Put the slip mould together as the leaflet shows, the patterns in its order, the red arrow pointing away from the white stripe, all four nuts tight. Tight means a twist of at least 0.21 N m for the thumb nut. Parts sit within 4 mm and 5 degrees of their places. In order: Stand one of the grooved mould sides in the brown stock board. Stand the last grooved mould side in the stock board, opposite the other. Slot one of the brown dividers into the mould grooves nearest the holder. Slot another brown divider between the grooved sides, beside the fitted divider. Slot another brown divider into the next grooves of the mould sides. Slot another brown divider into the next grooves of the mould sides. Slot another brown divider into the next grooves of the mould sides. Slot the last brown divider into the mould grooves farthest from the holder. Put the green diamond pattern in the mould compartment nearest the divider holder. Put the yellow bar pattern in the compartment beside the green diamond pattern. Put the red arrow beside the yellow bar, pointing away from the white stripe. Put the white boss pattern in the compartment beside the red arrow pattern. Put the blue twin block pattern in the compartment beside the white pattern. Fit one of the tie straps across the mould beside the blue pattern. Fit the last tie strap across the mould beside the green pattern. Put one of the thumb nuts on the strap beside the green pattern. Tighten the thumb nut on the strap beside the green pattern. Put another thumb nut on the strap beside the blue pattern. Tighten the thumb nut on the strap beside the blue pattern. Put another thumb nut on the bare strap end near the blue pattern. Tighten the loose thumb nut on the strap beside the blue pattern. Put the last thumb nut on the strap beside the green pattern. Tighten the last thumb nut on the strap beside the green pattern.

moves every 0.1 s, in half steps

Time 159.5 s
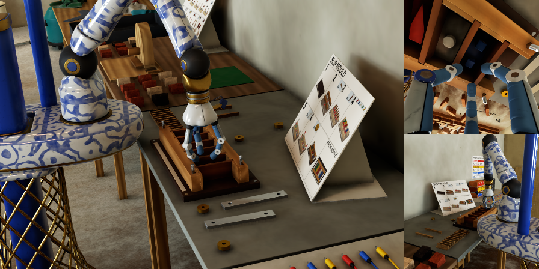C522 R490673650501600499527499404037t500474646i523513647m477513646e452555698

hold
hold
Rt500499500
Rt500492503i507504503m493504503
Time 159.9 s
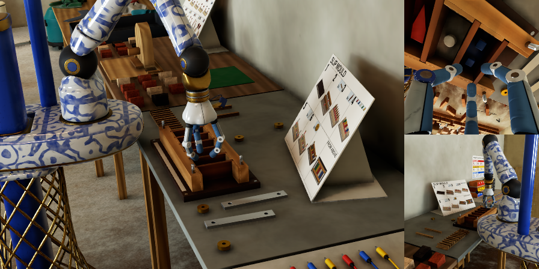C522 R490672650501600499527499404038t500473647i523513647m477513646e452554698

Rt500477505i522513505m478513505
Rt500459503i535520502m466520503
Rt500456498i537522498m463521498
Rt500471496i528517495m471516495
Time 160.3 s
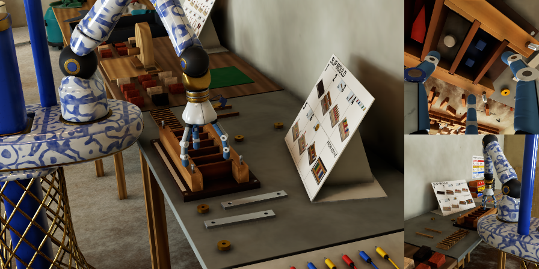C522 R490672650501600499527499404125t500428650i561535650m440535650e452554698

Rt500484496
Rt500492498
Ri502501499
hold
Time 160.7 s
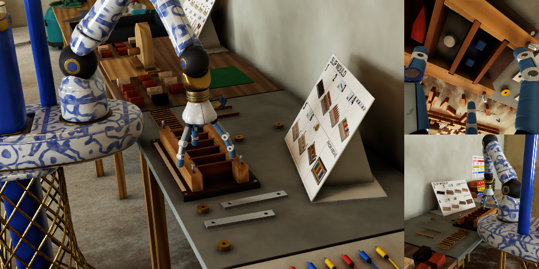C522 R490672650501600499527499404142t500416647i571541647m429541647e452554698

R500494500t500504500i498499500m502499500
R503476496t500510500i493496500m507496500
R506458487t500513500i490494500m510495500
R518462454t500510499i491494499m510495499
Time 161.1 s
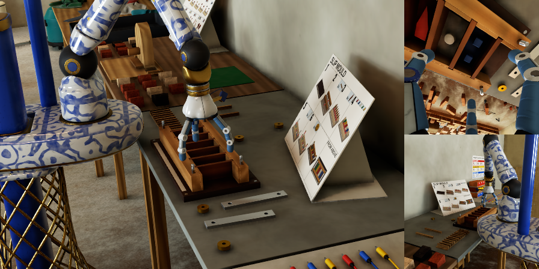C522 R491666648502600499527499404128t500428647i562536647m438536647e450553699

R532482420500502500500t500508499i491495499m509495499
R542506395t500506500i490495500m510494500
R543522388502504500500t500506500i489494500m511494500
R544528384500504500500t500506500i489494500m511494500
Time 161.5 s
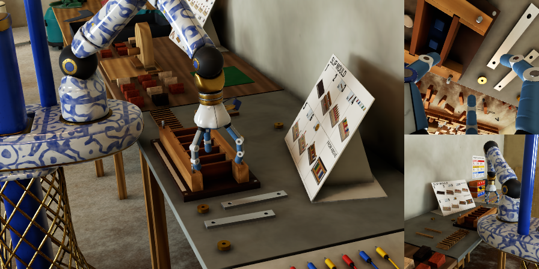C522 R498667629501600500525500403107t500436647i551530647m448530647e458563687

R544530382t500507500i490494500m510494500
R546532382498502500500t500508500i490494499m510494499
R546532384t500508500i490494496m510494496
R542536393498502498500t500509500i490494492m510494492
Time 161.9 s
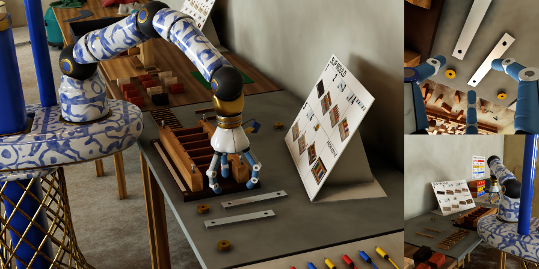C522 R508674602499600501524501403077t500446647i537522644m463521644e464585668

R535540413498502498500t500509500i494496494m506496494
R521544447498502498500t500510498i496497494m504497494
R510542475t500511493i496498495m504498495
R505524493t500512489
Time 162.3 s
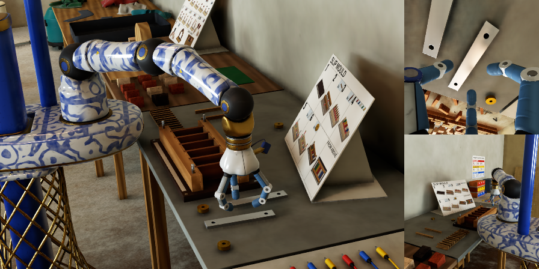C522 R512682592499600500522501403057t500460642i530517636m470517636e463606656

Rt500505495
Rt500503496i500500499m500500499
R500500500t500502497
R500504500t500503500i496498498m504498498
